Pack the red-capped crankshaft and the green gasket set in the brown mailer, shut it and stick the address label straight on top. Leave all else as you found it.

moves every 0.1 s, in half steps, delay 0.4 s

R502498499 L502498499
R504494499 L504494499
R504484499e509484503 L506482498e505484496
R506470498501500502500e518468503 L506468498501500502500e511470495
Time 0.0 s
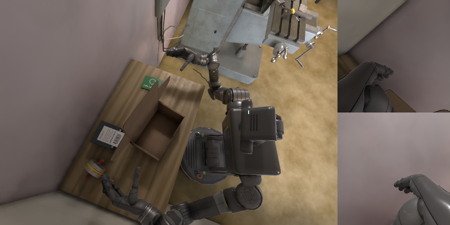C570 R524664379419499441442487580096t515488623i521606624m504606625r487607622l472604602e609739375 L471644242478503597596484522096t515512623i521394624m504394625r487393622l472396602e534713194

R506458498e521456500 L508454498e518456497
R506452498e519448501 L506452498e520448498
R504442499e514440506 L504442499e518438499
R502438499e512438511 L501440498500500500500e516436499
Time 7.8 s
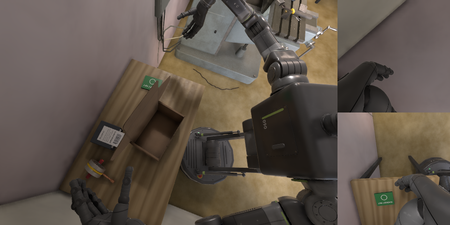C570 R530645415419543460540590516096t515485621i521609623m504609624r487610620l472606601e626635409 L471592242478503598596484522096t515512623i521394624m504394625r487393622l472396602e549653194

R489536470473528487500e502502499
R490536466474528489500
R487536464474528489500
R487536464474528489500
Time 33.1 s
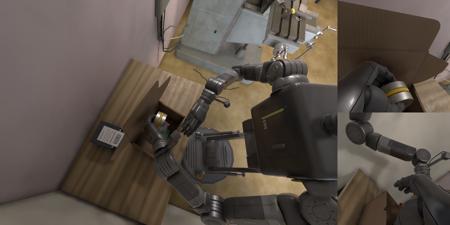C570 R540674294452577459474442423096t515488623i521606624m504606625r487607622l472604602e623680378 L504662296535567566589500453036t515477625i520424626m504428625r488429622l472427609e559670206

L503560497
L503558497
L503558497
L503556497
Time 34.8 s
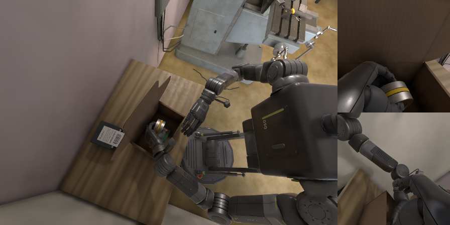C570 R540674294452577459474442423096t515488623i521606624m504606625r487607622l472604602e623680378 L505691296535566566588500453036t514477625i520424626m504428625r488429622l472427609e570679206

L501506498
L501508496
L501510496
L503514497r500507498l500503499
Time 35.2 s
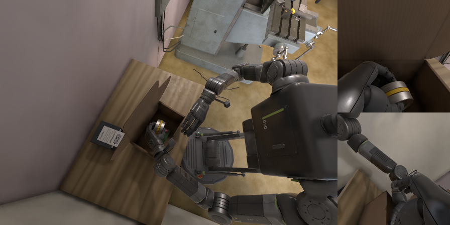C570 R540674294452577459474442423096t515488623i521606624m504606625r487607622l472604602e623680378 L505694296535566566588500453036t515477624i520424626m504428625r487429622l472427609e571679206

L501492498
hold
Lt501457480i500530491l500503500
hold
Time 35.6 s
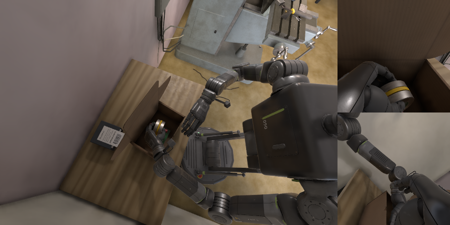C570 R540674294451577459474442423096t515488623i521606624m504606625r487607622l472604602e623679378 L504694296535566567588501453035t517476624i520423626m504428625r487429622l473428609e571679207

hold
hold
L502498499t500476493i500515497m501505499r500503499l500502500
Lt501500500i499500500m500501500r500501500l500501500
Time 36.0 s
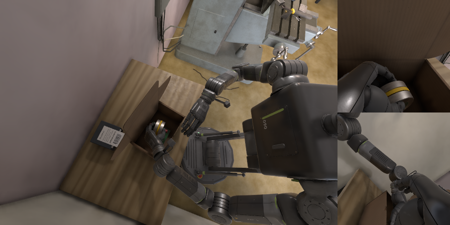C570 R540675294452577459474442423096t515488623i521606624m504606625r487607622l472604602e623680378 L505694296535566566588500453035t517476624i521424626m504428625r487430622l473428609e570679206

Lt500501500i500499500m500499500r500499500l500499500
Lt500501500i500498500m500498500r500498500l500498500
Lt500501500i501498500m500497500r500497500l500497500
Lt500502500i500498500m500497500r500497500l500497500
L501500498t499510499i500492499m500491499r500492500l500492500
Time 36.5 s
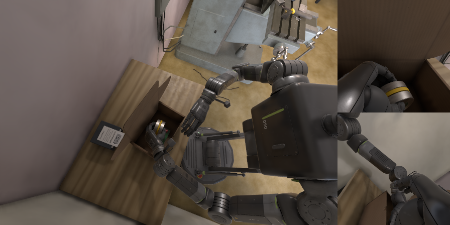C570 R540674294451577459474442423096t515488623i521606624m504606625r487607622l472604602e623680378 L505694296535566566588500453038t517478625i520423626m504428625r487430622l473428609e571679207

Lt499514499i500488499m501485499r501488500l500487500
Lt499516500i500485500m501482500r501484500l500484499
Lt499516500i500484500m500483500r501483500l500484497
Lt499514500i500487499m500487500l500488496
Li500494500m500494500r500488499
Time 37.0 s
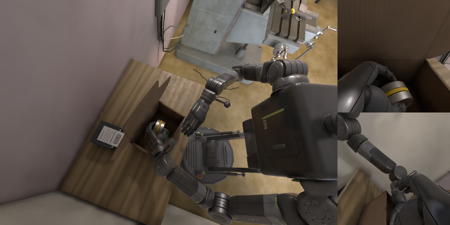C570 R540674294451577459474442423096t515488623i521606624m504606625r487607622l472604602e623680378 L505694296535566566588501453046t517482625i521419626m503423625r486425622l473424609e571679207

Li500499500r500489499
Lt500501500i500503501m500501500r500491499
Li500504500r500497500
Lr500503500
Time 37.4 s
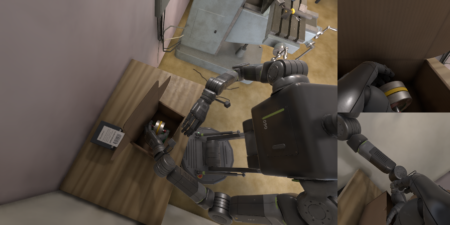C570 R540674294451577459474442423096t515488623i521606624m504606625r487607622l472604602e623680378 L505694296535566566588501453086t515502624i521399625m504402625r488406622l473404606e571679206

R503494503496498501500 L500484500
R507484510491496505500 L502460499r500503500
R513476521484494509500 L501434498499498502500
R516468526477492513500 L503416497499496504500
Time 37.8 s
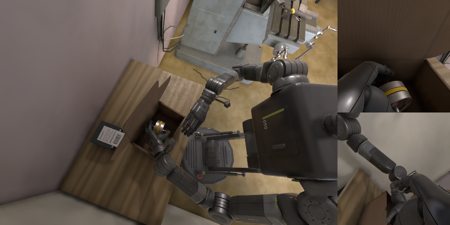C570 R540674294451577459474442423096t515488623i521606624m504606625r487607622l472604602e623680378 L505694296535566566588500453090t515506624i521401626m504401625r487396621l473401605e571679207

R517468530472492512500 L507420494503492510500
R515468529468494512500 L511438486505488517500
R512472526466494510500 L515462479507484525500
R510474520466494510500 L514478477511480530500
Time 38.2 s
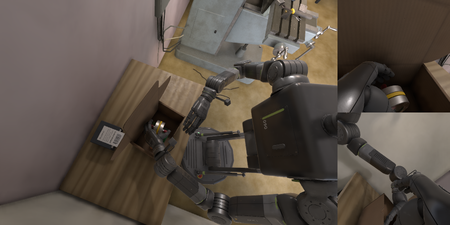C570 R541672295450573453478437426096t515488623i521606624m504606625r487607622l472604602e626676382 L505687296534567566588501453090t515506624i521401625m504401625r488399621l473401605e569678206

R508476519467494508500 L514488477512480532500
R505474517466496506500 L513490475511478530500
R493466519465498502500 L509484474511476528500
R478454517464504498500 L502476472507474525500
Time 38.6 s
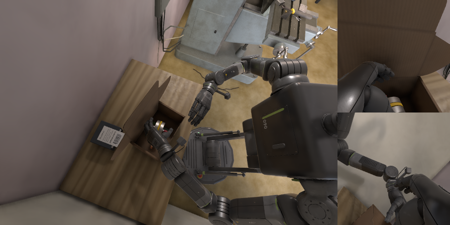C570 R544665301447557437487421440096t515488623i521606624m504606625r487607622l472604602e635672385 L506675294521568570591512460090t515506624i521401625m504401625r488399621l473401605e571679202

R459442516464508492500 L495468468504472520500
R446434514467512487500 L486462467502472512500
R437430513470514482500 L482458468502474506500
R432426510473518479500 L479456471500474500500e488500516
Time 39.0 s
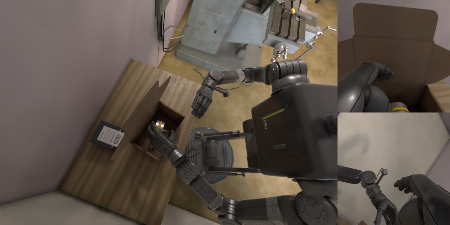C570 R545658305447536423492408463096t515488623i521606624m504606625r487607622l472604602e641681371 L508671289492564577591536479090t515506624i521401625m504401625r488400621l473401605e587687200

R427426507474520476500 L476454470499476496500e470490503
R426426505475520474500 L472454471496476495500e457482494
R423424502477518473500 L472454471496478493500e453478504
R423424502479520473500 L471454473497478490500e448476507
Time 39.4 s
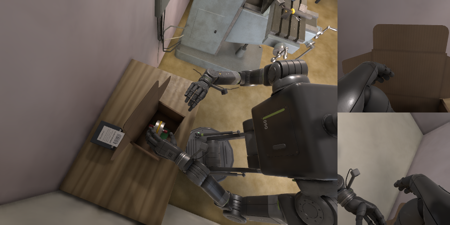C570 R535646308444524421482403483096t515488623i521606624m504606625r487607622l472604602e634683370 L505665283475562575590543494090t515506624i521401625m504401625r488400621l473401605e591689205

R424426504479522473500 L472454475497480489500e440470501
R423432506481522470500 L470456476497482489500e437466500
R421436503483522470500 L469458474497484489500e439462497
R423440500485520469500 L468460476497484489500e439456493
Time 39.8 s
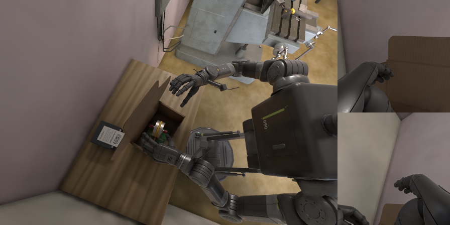C570 R521631309438521424464407503096t515488623i521606624m504606625r487607622l472604602e617674385 L500656277465564568591541509090t515506624i521401625m504401625r488400621l473401605e584686205

R424446498485520469500 L466464477497488489500e443454490
R424452496485520469500 L465468479498490488500e449458498
R422462492486518467500 L463474482500494487500
R424470489488516466500 L461478487500498485500
